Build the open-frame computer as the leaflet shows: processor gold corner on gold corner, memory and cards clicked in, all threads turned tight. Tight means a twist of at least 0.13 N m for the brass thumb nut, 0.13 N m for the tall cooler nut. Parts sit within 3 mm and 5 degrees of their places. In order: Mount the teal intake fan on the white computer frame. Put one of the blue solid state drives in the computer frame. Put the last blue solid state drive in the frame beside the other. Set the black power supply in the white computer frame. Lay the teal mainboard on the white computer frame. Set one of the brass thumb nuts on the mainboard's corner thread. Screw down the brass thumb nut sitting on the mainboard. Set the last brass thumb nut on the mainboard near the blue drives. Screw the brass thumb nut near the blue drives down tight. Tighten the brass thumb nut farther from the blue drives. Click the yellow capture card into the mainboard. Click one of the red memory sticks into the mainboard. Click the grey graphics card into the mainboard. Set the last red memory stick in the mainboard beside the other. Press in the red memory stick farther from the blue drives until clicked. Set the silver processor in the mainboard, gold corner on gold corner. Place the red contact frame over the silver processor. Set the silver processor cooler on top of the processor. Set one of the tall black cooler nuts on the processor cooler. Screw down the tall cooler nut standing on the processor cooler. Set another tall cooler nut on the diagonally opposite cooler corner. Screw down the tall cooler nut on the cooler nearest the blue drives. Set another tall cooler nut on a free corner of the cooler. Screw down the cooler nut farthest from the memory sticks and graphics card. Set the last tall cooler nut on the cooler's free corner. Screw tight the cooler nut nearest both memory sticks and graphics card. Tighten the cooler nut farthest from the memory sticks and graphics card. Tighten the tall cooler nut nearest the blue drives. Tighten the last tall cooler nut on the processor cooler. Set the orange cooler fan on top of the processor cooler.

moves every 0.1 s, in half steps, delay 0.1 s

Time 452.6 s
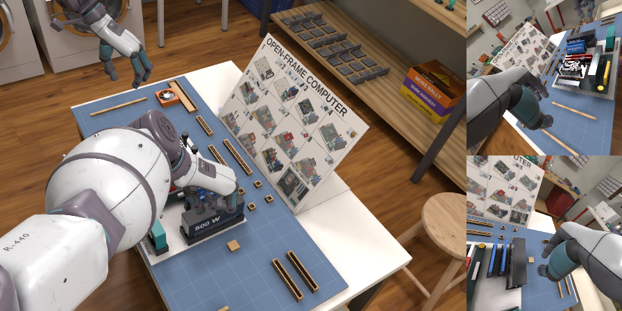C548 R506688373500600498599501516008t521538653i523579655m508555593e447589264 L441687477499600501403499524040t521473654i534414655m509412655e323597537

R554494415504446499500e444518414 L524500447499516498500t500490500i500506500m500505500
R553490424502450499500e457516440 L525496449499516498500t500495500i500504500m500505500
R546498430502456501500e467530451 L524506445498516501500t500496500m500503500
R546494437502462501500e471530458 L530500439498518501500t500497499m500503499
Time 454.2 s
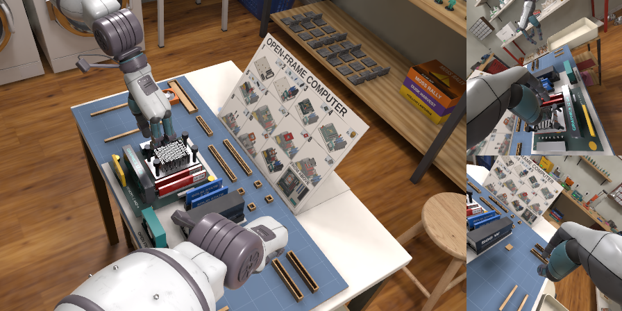C548 R524686346500600500573500569008t521538653i523579655m508555593e435598245 L464689427500600501427500569019t521462654i534422655m509422655e368597518

L505536490
L503540495
L500538500
L498530501
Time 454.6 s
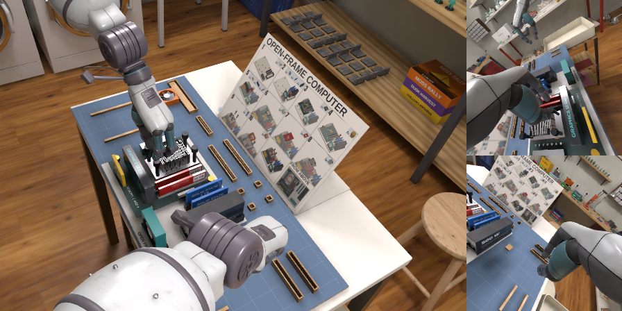C548 R524686346500600500573500569008t521538653i523579655m508555593e435598245 L465696425499600501429499570019t521462654i534422655m509422655e371600517

L498522501
L500514500
Le500498500
L500502500
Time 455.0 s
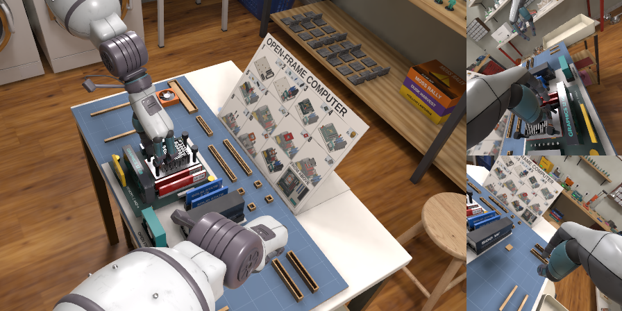C548 R524686346500600500573500569008t521538653i523579655m508555593e435598245 L465701425500600501429499570019t521462654i534422655m509422655e371603517

hold
hold
hold
L500510500
L500518500
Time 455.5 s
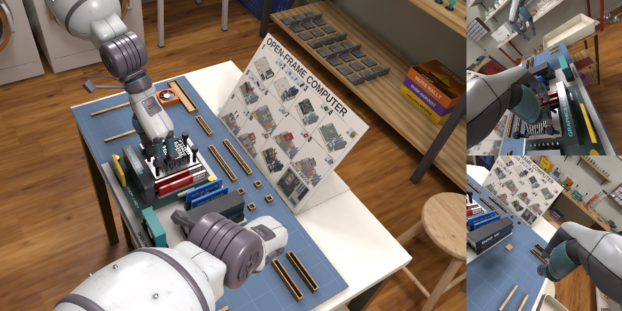C548 R524686346500600500573500569008t521538653i523579655m508555593e435598245 L465701425500600501429499570019t521462654i534422655m509422655e372603517

L500524500498500501500
L499520498
L499514498
hold
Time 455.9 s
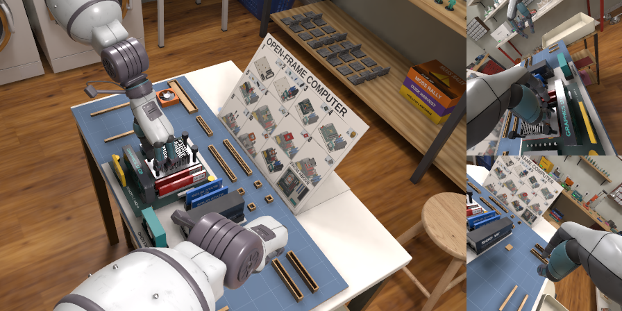C548 R524686346500600500573500569008t521538653i523579655m508555593e435598245 L465706425499600500429500570019t521462654i534422655m509422655e372606516

L500500500
hold
Lt500497500i500502500m500502500
Lt500494500i500505500m500505500
Li500506500m500505500
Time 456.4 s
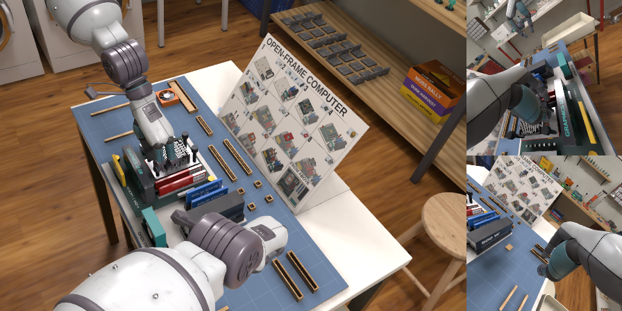C548 R524686346500600500573500569008t521538653i523579655m508555593e435598245 L465706425500600500429500570017t521460654i534423655m509423655e372606516

Lt500494500i500506500m500505500
Lt500499499i500501499m500501499
Lt501489496i499505498m500505497
Lt502478492i498510496m499510495
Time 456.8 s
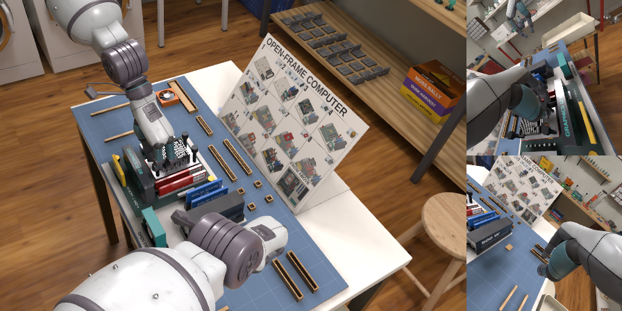C548 R524686346500600500573500569008t521538653i523579655m508555593e435598245 L465706425500600500429500570010t521457654i534427655m509426655e372606516

Lt503471489i497514495m499513494
L500498500500504500500
L502498499500520500500t503473489i497514495
L502498499500536500500e495552506
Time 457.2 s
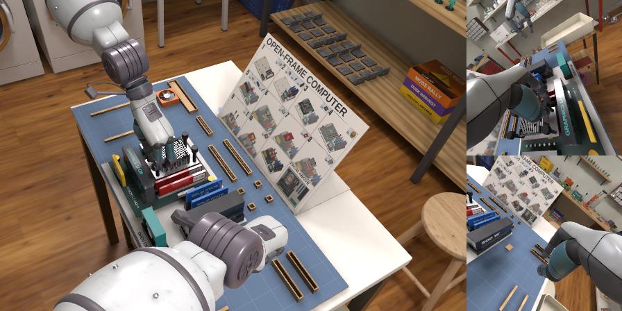C548 R524686346500600500573500569008t521538653i523579655m508555593e435598245 L465706425500600500431500572006t522454653i534428654m509428654e372606516

L502498499500546500500
L500498500500550500500
L502498499500552500500
L501498498500552500500
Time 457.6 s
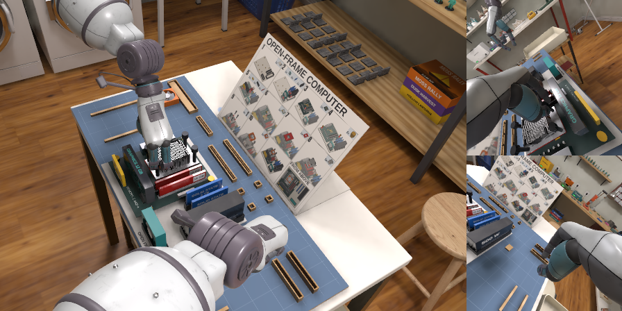C548 R524686346500600500573500569008t521538653i523579655m508555593e435598245 L465706426500600500463500593005t522454653i534428654m508428654e373620516

L501498498500550500500e524530476
L501498498500548500500
L501498498501544502500
L501498498501542502500e531510472
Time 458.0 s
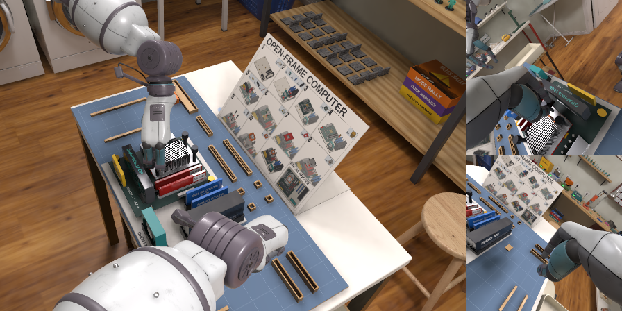C548 R525686346500600500573500569008t521538653i523579655m508555593e435598245 L465706426501600499493501600005t522454653i534429654m508428654e376625513

L499498498502540501500
L499498498502538499500
L499498498502530499500
hold
